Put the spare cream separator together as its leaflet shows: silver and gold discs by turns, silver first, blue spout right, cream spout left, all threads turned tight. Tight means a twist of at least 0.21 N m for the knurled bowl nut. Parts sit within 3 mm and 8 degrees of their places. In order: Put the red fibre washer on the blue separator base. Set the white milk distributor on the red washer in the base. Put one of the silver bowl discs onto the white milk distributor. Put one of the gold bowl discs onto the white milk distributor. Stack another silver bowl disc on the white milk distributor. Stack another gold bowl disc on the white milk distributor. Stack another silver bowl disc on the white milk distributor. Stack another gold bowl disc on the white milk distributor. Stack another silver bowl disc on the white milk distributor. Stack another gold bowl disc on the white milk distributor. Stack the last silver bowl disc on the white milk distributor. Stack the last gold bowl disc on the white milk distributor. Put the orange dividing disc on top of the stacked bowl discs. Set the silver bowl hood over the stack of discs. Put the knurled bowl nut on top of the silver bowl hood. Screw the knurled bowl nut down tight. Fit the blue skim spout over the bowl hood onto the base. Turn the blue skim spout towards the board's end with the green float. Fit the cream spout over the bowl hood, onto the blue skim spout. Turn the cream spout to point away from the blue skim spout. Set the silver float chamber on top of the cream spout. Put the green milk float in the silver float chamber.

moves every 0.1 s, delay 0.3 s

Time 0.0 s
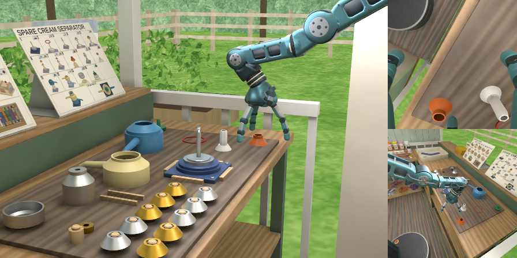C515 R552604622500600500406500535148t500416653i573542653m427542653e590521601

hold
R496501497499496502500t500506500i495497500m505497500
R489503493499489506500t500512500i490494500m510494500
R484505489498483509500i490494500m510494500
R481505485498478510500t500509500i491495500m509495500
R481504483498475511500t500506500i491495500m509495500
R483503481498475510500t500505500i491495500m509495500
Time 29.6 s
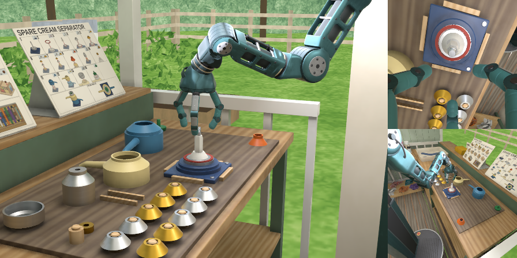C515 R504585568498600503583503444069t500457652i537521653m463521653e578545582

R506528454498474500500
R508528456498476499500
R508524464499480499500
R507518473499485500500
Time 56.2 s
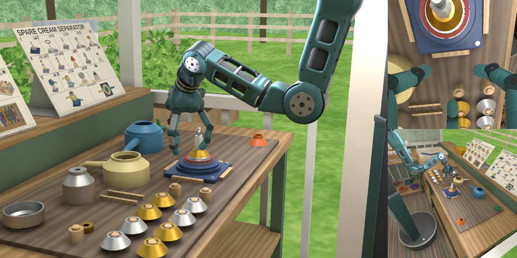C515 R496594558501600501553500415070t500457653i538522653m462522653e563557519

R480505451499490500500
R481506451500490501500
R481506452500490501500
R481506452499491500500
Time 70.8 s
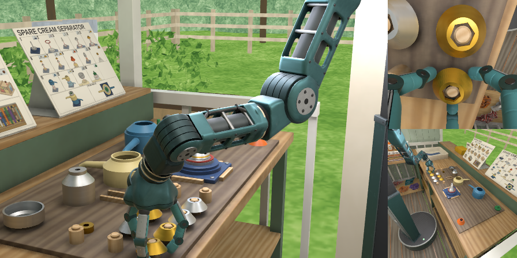C515 R482617463500600500573500431054t500465653i530517652m470518652e548549489

R506465528500505500500t500501501m500500501
R506476530500505500500t500503501i497498501m503498501
R504490517t500504501
R501498504t500505500i496498500m504498500
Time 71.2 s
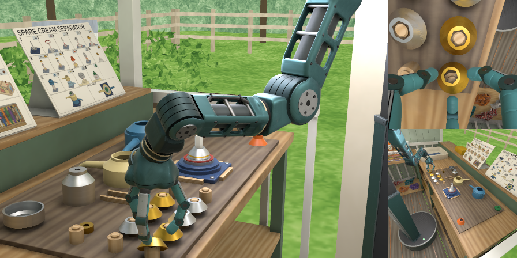C515 R483605466500600500571500430049t500467652i529516652m471516652e550550491

Rt500506500i495497500m505497500
R500500499500500500500t500506500i495497500
Rt500505500i495497500m504497500
Rt500506500i495497500m505497500
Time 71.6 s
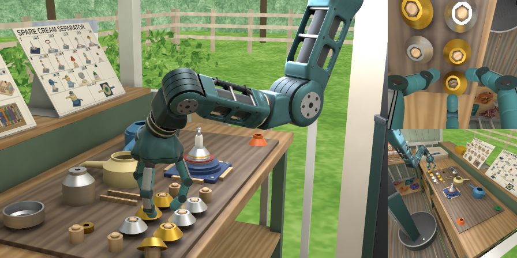C515 R484599474499600500568500427043t500471653i526515653m474515653e552552495

Rt500506500i495497500
Rt500506500i495497500m505497500
Rt500506500i495497500m505497500
Rt500506500i495497500m505497500
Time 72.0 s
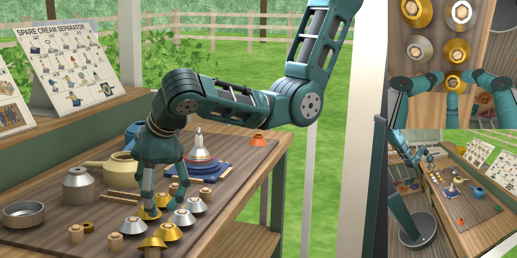C515 R484599474499600500568500427032t500477653i521512653m478513653e552552495

Rt500506500i495497500m505497500
Rt500506500i495497500m505497500
Rt500506500i495497500m505497500
Rt500506500i495497500m505497500
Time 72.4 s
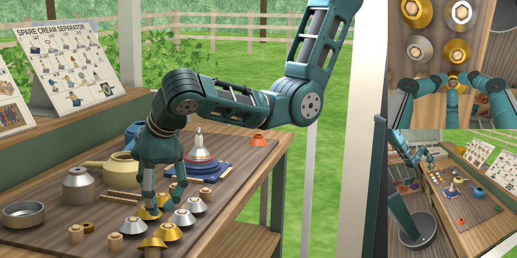C515 R484599474499600500568500427016t500485653i515508653m485509653e552552495

R500500498498500498500t500494499i503502499m498501499
R502500492495500495500t500486499i509505499m492505499
R503499486491500491500t500481499i514508499m486508499
R504499482487500488500t500481500i517510500m484510500
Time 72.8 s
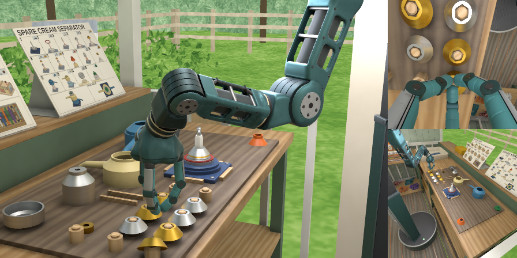C515 R484599474499600500568500427003t500492653i509505653m490506653e552552495

R504499481486499487500t500482501i517510501m483510501
R503499484488499489500t500487500i513507500
R502499489492500493500
R502500495496500497500i503502500
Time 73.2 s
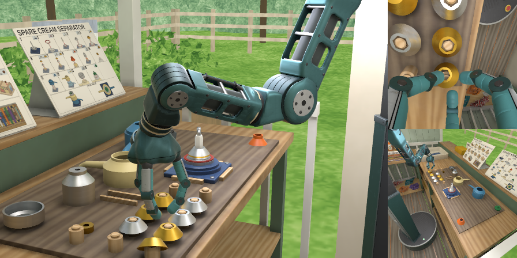C515 R486599469509599490567486427026t500477652i518510652m482511652e548550494

R501500498
hold
hold
R500508497
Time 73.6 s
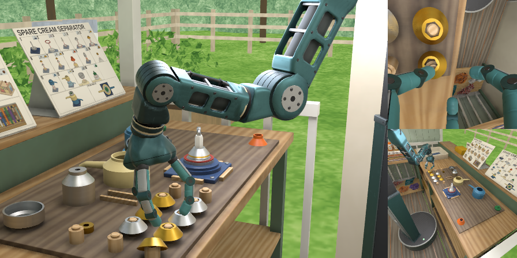C515 R488598463523594476565466432059t500462652i533519652m468519653e544549494

R500516495
R500516494
R500512495
R500509497
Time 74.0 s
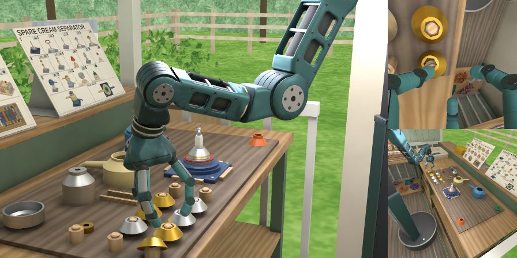C515 R488600462523594475565466432060t500462652i533519653m467519653e544549494

R500506498
R500502498
R499500497
R500500497
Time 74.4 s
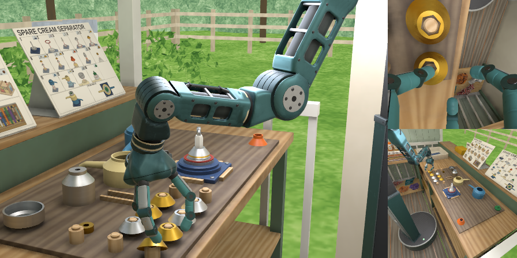C515 R488605460523594475565466432060t500462652i533519653m467519653e544548493

R500500497
R500500496t500502500
R500500496t500503500
R501500495t500504500
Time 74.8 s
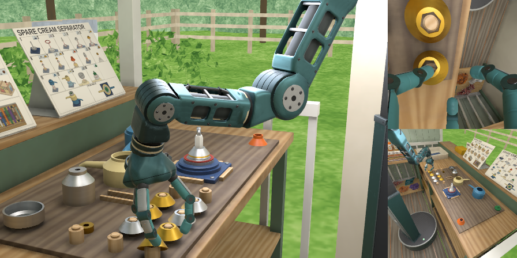C515 R488606459523594475565466432061t500460652i533519653m467519653e544548493

R501501495t500505500
R501501494t500507500
R501501494499500499500t500508499
R501502493t500509499
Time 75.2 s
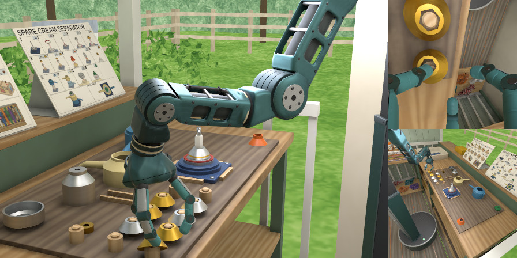C515 R488606458523594476565467431062t500458653i533519653m467519653e543548492

R501502493t500510498
R502499493t500511498
R502494494t500512498
R502485494t500514497
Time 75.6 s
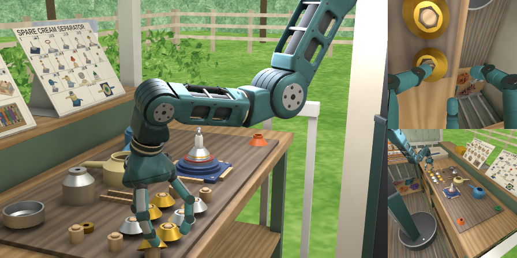C515 R487606458523594476564467430063t500457654i533519653m467519653e543547491

R502479497t500508498
R501485500t500497500
R500494502t500493501
hold
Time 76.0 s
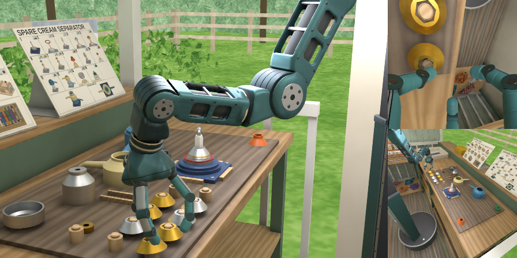C515 R488603456523594476564466431056t500467652i533519653m467519653e543547491

hold
R498502501502493502500t500502501i497498500m503498500
R496504503505486505500t500504501i495497500m505497500
R495505505506482507500t500504500
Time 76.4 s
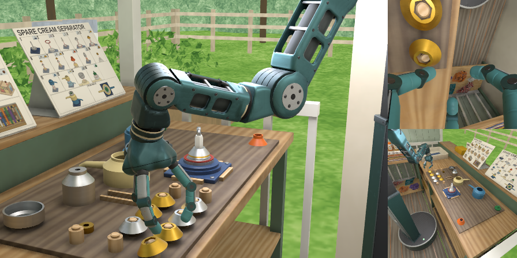C515 R488599456523594475564466432059t500463652i533519653m467519653e543547491

R494505507506479508500t500506500i495497500m505497500
R493506508506477509500t500505499i495497499m505497499
R493506508505477510500t500518494i479488491m521488491
R494506507504477511500t500503499i496498499m504498499
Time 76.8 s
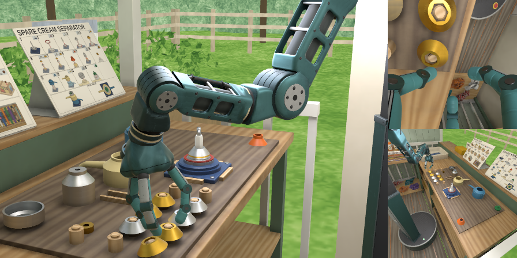C515 R486600457521596484577474442051t500465653i529517653m471517653e544548490

R494506507503478511500t500498501i503501501m497502501
R495505506502482509500
R497504505501487506500
R498502503500493504500i502501501
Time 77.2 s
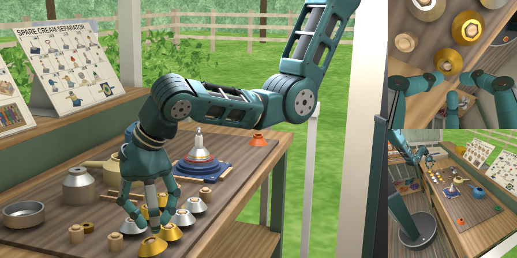C515 R483603461510599497595490471022t500478649i516509648m485509648e549551493

hold
R500500500500499500500
hold
hold
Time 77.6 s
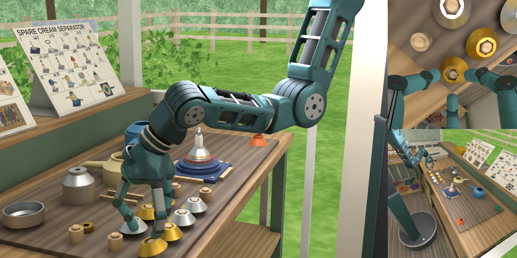C515 R481604463500600500600500491041t500471652i525514652m475514652e554553496

R500510500
R500519500
R500519500
R500513500
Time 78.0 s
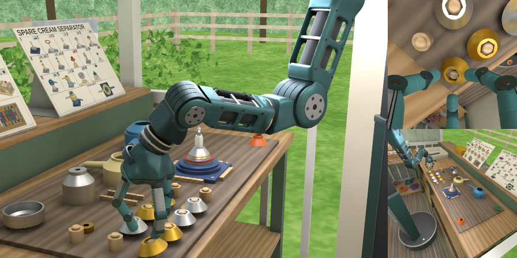C515 R481604463500600500600500492042t500471652i525515652m475515652e554553496

R502506500
R505502500
R505501499
R504500499
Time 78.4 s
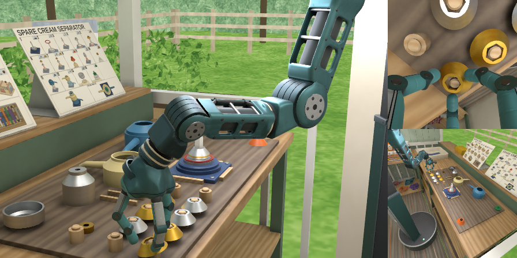C515 R481611463500600500600500492042t500471652i525515652m475515652e555553496

R504500500
R503500500
R502500500
R500500500t500501500
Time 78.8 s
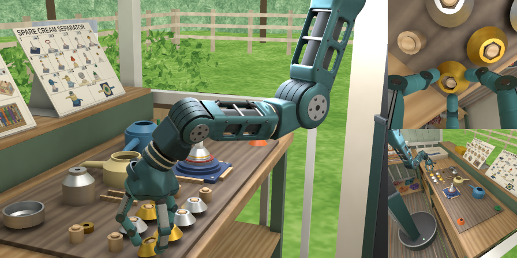C515 R483612463500600500600500492042t500470652i525515652m474515652e556554497

R497499500
R495497501
R496490501
R498484500
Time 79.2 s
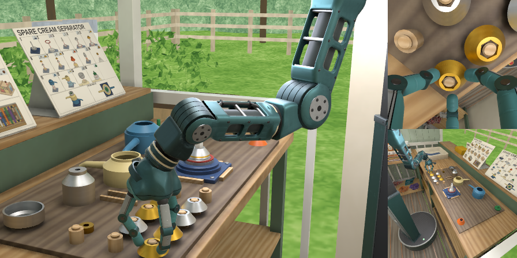C515 R484612463500600500600500492043t500470652i525515652m474515652e557554497

R499488500
R500496500
hold
hold
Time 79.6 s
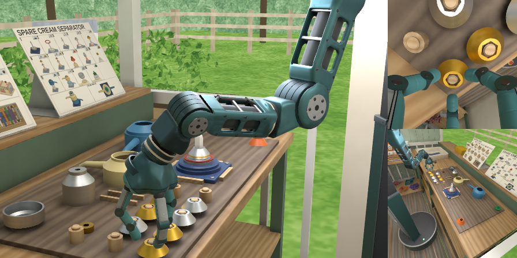C515 R482608463500600500600500492042t500471652i525515652m474515652e555554497

R500499500500508500500t500494500i505503500m495503500
R500498500500517500500t500488500i510506500m490506500
R501497499500522500500t500486500i512507500m489507500
R501497499500524500500t500491500
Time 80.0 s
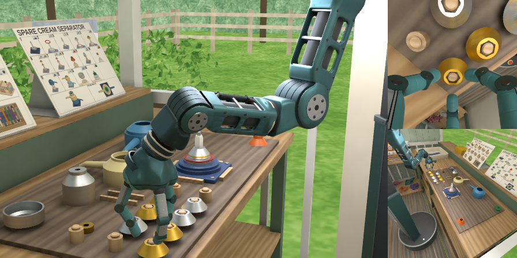C515 R482607463500600500600500491042t500471652i525515652m474515652e555554497

R501498500500522500500
R500499500500517500500
R500499500500509500500
hold
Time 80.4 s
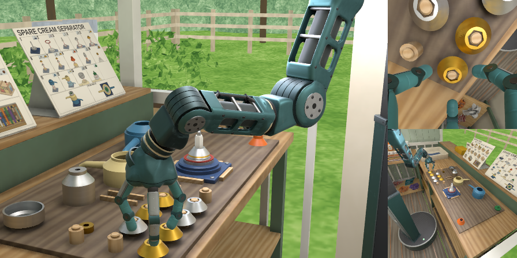C515 R482606463500600500593500463067t500458652i536521653m464521652e553552494

hold
R500510500501501499500
R500520500501502499500
R500521500500501500500
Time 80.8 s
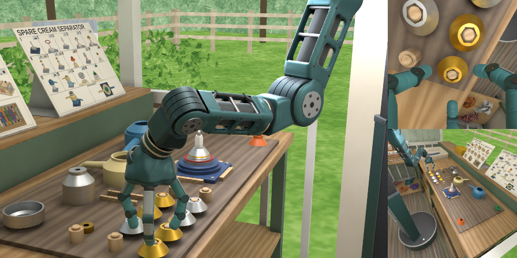C515 R482606463500600500586500448070t500457652i538522652m463521652e552551492

R500517500
R500514500
R500510500
R500505500
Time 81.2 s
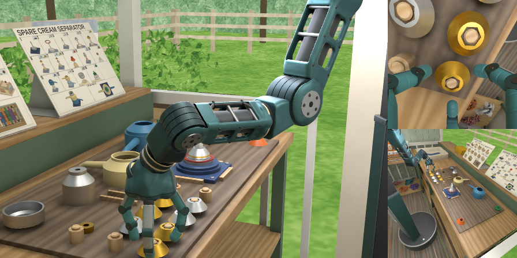C515 R483613463501600500585500447070t500457652i538522652m463522652e551551492

hold
hold
hold
Rt500505500i496497500m504498500
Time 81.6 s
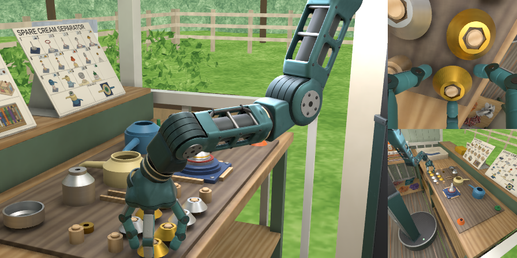C515 R482616463500600500585500447070t500457652i538522652m463522652e551551491

hold
Rt500505500m504498500
Rt500505500i496497500m504498500
Rt500505500i495497500m504498500
Rt500505500m504498500
Rt500505500i496497500m504498500
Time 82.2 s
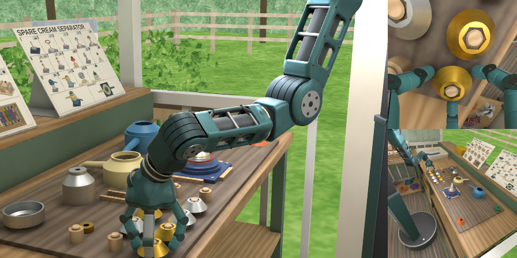C515 R483616463500600500585500447062t500462653i534520653m466520652e551551491

Rt500505500i496497500m504498500
Rt500505500i496497500m504498500
Rt500505500i496497500m504498500
Rt500505500i496497500m504498500
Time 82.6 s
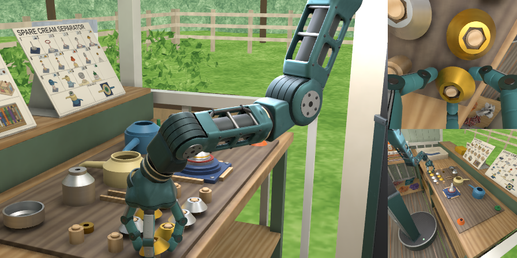C515 R482616463500600500585500447052t500466653i530517653m469518652e551551491

Rt500505500i496497500m504498500
Rt500505500i496497500m504498500
Rt500505500i495497500m504498500
Rt500500499i495497500m504498500
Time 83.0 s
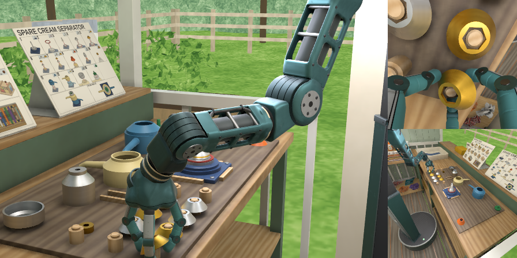C515 R482616463500600500585500447040t500473653i525514653m474515652e551551491

Ri495497500m504498500
Rt500499499i495497500m504498500
Ri499500500m504498500
Rm504498500
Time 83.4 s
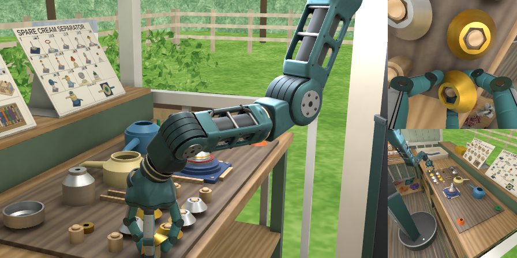C515 R482616463500600500585500447031t500476653i519511653m478512652e551551492

Rt500502499i496498498m502499499
R500493500
R500481500m501500499
R501471506500501500500
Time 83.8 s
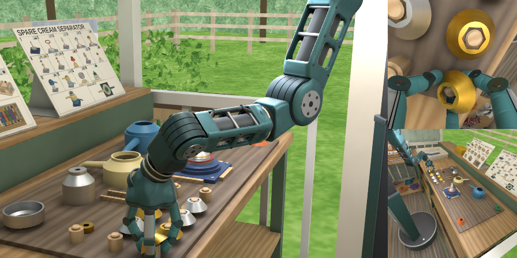C515 R483616463500600500585500447029t500475652i518510653m481511653e551551492

R503465516500502500500t500501500i497498499
R506466528500503500500
R508470538500505500500
R510476545500506499500t500501500m501499500
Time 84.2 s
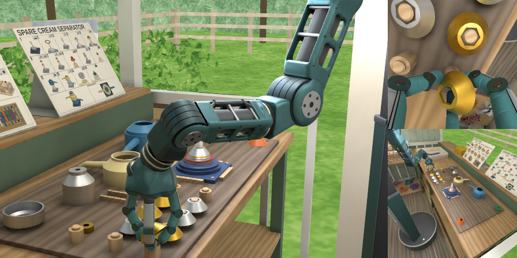C515 R483609464500600500584500446025t500476652i515509652m482510652e552551492

R510481548500507499500i499499500
R510484549501508500500t500504501i497498501m503498501
R511486548501509500500m504498500
R511487549501509500500t500505500i496498500m504498500
